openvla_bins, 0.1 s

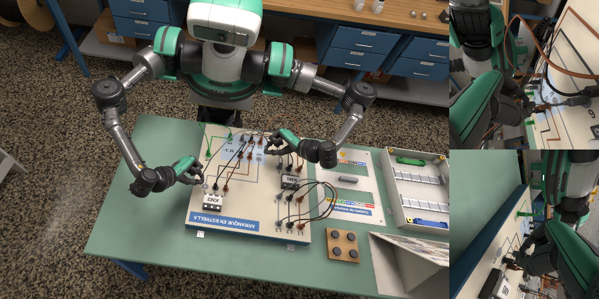R -81 94 854, 65 46 60, 9 -83 54, 1, tips 16 36 124, 16 58 125, 7 45 63, -10 43 56, -22 41 51. L 155 -2 916, -75 35 56, 5 87 -49, 0, tips 16 -37 124, 17 -58 125, 7 -45 63, -10 -43 56, -22 -42 51. Base. Camera 875, 7 -55 -83

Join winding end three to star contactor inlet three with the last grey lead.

130 129 130 128 128 128 0 128 128 128 128 128 128 128 128 128 128 128 128 128 128 128 127 130 131 127 135 139 0 128 128 128 128 128 128 128 128 128 128 128 128 128 128 128 128 128 128
